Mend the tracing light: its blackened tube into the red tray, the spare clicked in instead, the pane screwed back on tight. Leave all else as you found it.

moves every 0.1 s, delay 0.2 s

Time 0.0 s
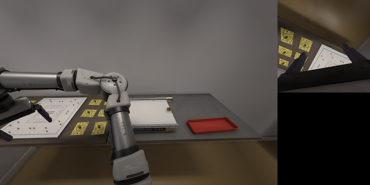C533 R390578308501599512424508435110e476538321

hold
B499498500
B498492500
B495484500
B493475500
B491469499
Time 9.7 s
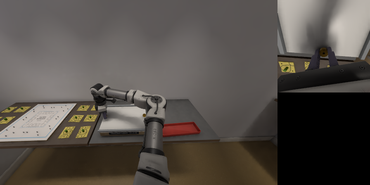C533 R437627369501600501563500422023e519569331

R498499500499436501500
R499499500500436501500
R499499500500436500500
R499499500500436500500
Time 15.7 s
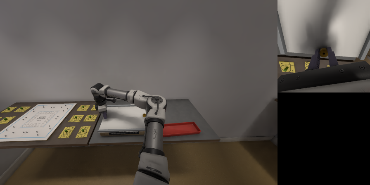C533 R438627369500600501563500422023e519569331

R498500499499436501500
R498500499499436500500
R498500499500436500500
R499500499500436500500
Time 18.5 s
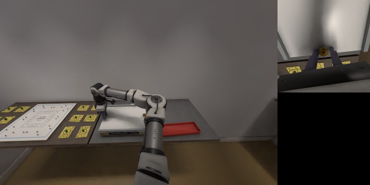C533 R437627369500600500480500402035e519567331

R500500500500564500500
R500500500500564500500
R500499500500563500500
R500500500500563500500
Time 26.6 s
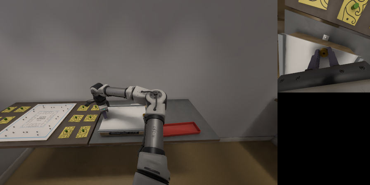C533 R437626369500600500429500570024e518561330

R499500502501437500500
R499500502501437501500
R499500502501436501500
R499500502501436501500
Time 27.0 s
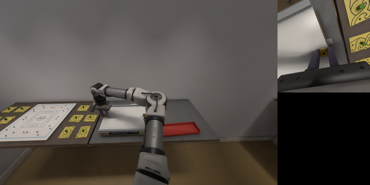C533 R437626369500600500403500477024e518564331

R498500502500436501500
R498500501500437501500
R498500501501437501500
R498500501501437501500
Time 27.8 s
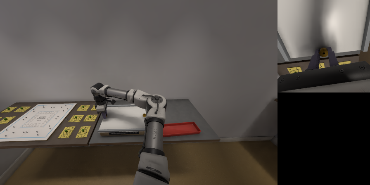C533 R438626369500600500534500406024e519568331

R498500500500437501500
R498500499500436501500
R498500499500436501500
R499500499500437501500
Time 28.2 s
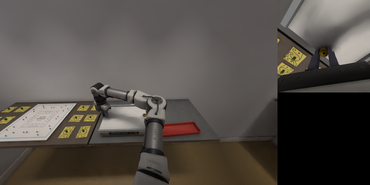C533 R437626369500600500595500468024e519570331

R499500499500437501500
R499500499500440500511
R499500499500461500500
hold
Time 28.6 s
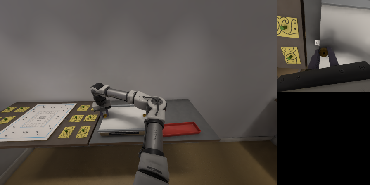C533 R437626369500600500584500553024e519571331

hold
R500500500500500500500
hold
R501500500500504500500e501504500
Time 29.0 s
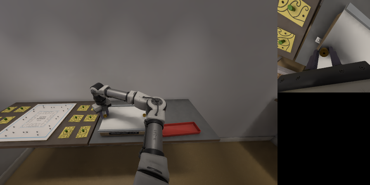C533 R437626369500600500570500572035e519571331

R500500500500525500500
R500500500499548500500
R500500500499560500500
R500500500500563500500
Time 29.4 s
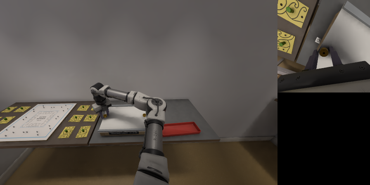C533 R437626369500600500584500554035e519572331

R500500500500563500500
R500500500500563500500
R500500500500563500500
R500500500500564500500
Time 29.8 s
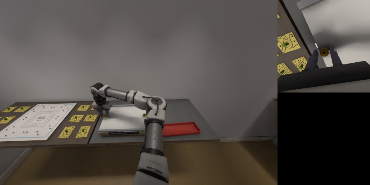C533 R437626369500600500595500469035e519570331

R500500500500564500500e500499500
R500500500500563500500
R500500500500563500500
R500500500500563500500
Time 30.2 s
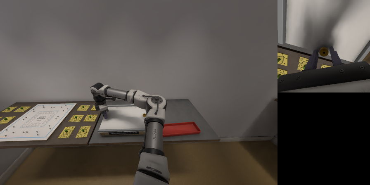C533 R437626369500600500524500403035e519569331

R500499500500563500500
R500500500500563500500
R500500500500564500500
R500500500500564500500
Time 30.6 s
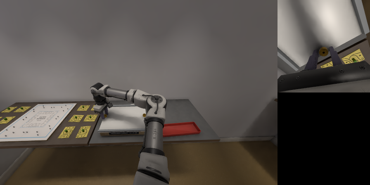C533 R437626369500600500449500414035e519566331

R500500500500563500500
R500500500499563500500
R499500500500563500500
R500500500500564500500e500495499
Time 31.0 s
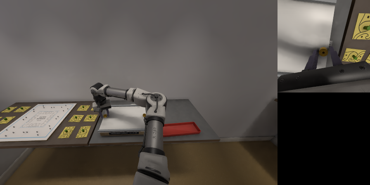C533 R437626369500600500401500487035e518564330

R500500499500563500500
R500500500500563500500
R500500500500563500500
R500500500500560500465
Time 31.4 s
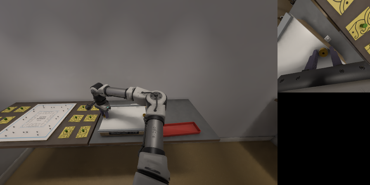C533 R437626369500600500428500569035e518561330

R500500500499539500500
hold
R500500500500502500500
hold
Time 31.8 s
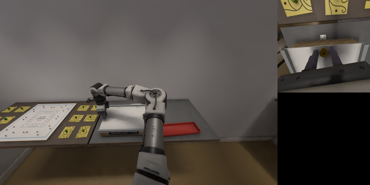C533 R437626369500600500487500599035e517558330

hold
R500500500500496500500
R500500500500475500500
R500500500500452500500
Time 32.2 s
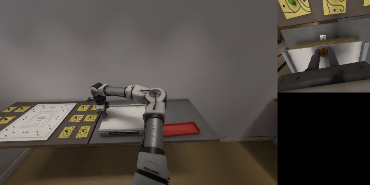C533 R437626369500600500487500599025e517558330

R500500501500440500500
R500500501501437501500
R500500501501437501500
R500500502500437500500
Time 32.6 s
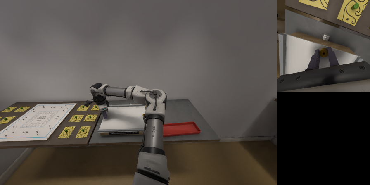C533 R437626369500600500421500562025e518561330

R500500502500437501500
R499500502501436501500
R499500502501436501500
R499500502501437501500
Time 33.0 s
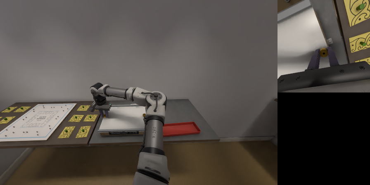C533 R437626369500600499401500488025e518564331

R498500502501437501500
R498500502500437501500
R498500501500436501500e501510501
R498500501500436501500
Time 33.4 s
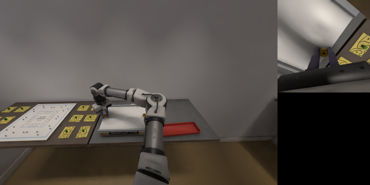C533 R438626369501600500447500415025e519566331

R497500501500437501500
R497500500500437501500
R497499500499436501500
R498499500499436501500
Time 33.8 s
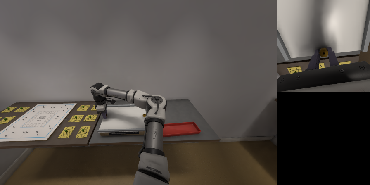C533 R438626369501600501533500406025e519569331

R498498499500436501500
R498498499500437501500
R498498499500437500500
R498497499500436500500
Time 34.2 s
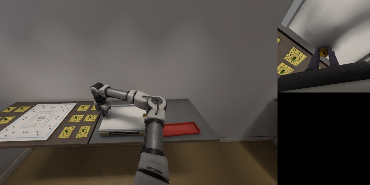C533 R438626369500600501595500468025e519570331

R499497499499436500500
R500498499499441500500
R500499499500462500500
R500500500500484500500
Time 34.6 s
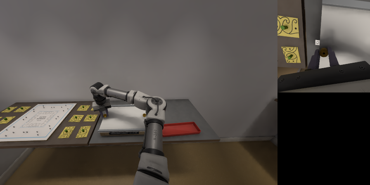C533 R437625369500600500584500554025e519571331

R500500500500497500500
hold
R500499500
R500494500
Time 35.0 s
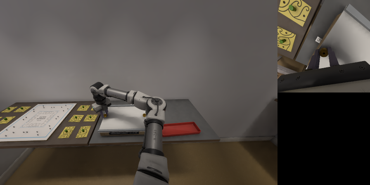C533 R437625369500600500569500572025e519571331

R500489500500501500500
R498484502500507500500
R495482505500516500500
R491485509500528500500
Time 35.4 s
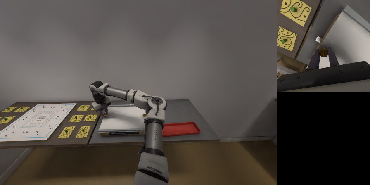C533 R437620370500600500574500567025e518569331

R488491513500538500500
R486497516500546500500
R485499517500550500500
R484500517500552500500
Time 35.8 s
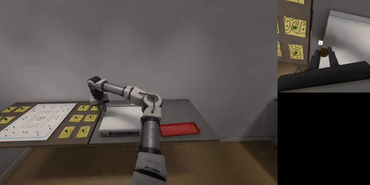C533 R432617375500600500599500517025e511566332

R484501517500552500500e476502502
R485504516500549500500
R487509515500543500500
R490515511501533500500
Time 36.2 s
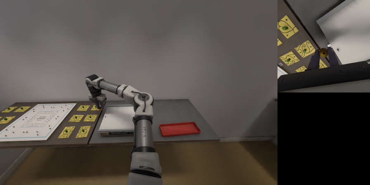C533 R426617381500600499590500455025e501566333

R493521507501523500500
R497529504500512500500
R499535502
R499536500
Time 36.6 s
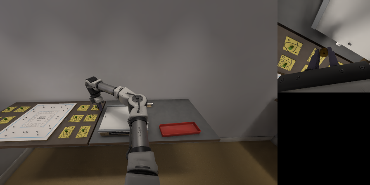C533 R423626385500600500568500427025e497570333

R499532500501500501500
R500524500
R501517500500500500500
R500511500
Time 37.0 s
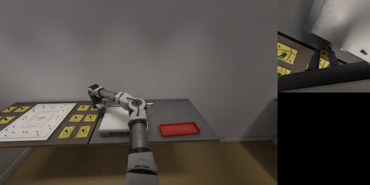C533 R423639385500600500568501426025e497577334

R500509500
hold
hold
R500502500500500500510
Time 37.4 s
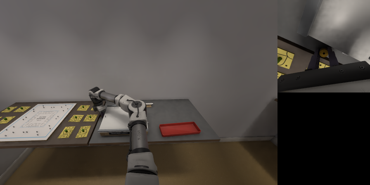C533 R423642385500600500568500427025e497578334

hold
hold
hold
R500499500
R500494500
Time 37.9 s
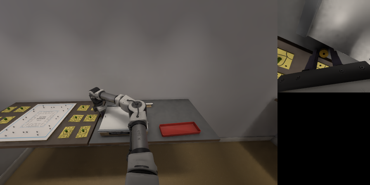C533 R423643385500600500568500427035e497578334

R500486500
R500474500
R501464500
R503457499500503500500
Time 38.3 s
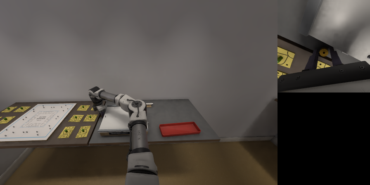C533 R423639385500600500568500427035e497576334

R506455499500507500500
R513459497500515500500
R521467496500524500510
R531477495499535500500
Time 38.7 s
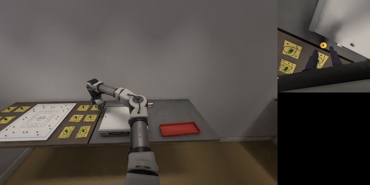C533 R425622385500600500563501422035e500567333

R538484493499544500500
R542493492499549500500
R543497492500550500500
R543500492499550499500
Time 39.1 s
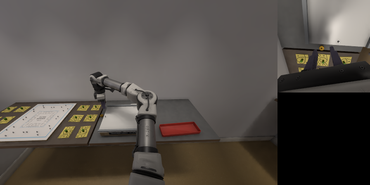C533 R438613382499600500515500401045e514561331

R543500492499551499500e538496488
R543500492499551500500
R544499492500551500500
R544499492500551500500
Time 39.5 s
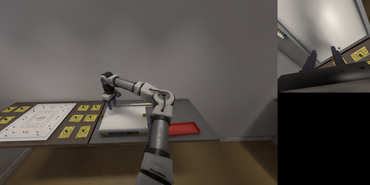C533 R456613379500600500446500416045e531559326

R543500492499551500500
R543500492499551500500
R543499492499550500500
R543499491500550499500
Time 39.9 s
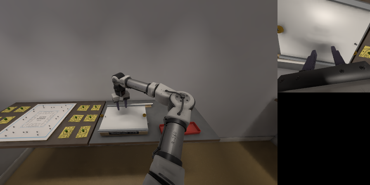C533 R476612375499600500402499482045e545555317

R543499492500550499500
R541500492499549500500
R539500493499546500500
R533500494500539500500
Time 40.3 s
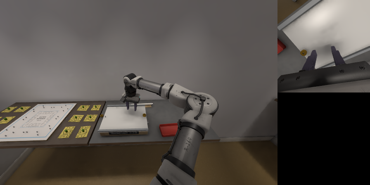C533 R491612372500600501409500543045e557550307

R526499495500531500500
R518500497500522500500
R512500498499514500500
hold
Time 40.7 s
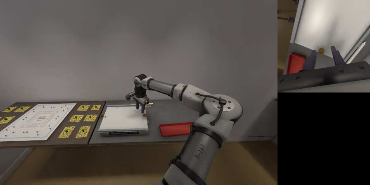C533 R504612369499600500443499582045e562547300

R502500500500502500500
hold
R500500500
R500501500
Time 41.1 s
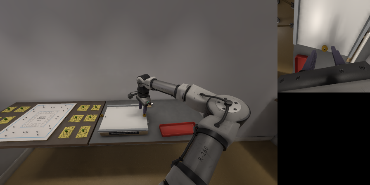C533 R506612369499600500451500587045e563547299

R501508501
R504517502500499500500
R506527504e504517504
R508532505500498500500
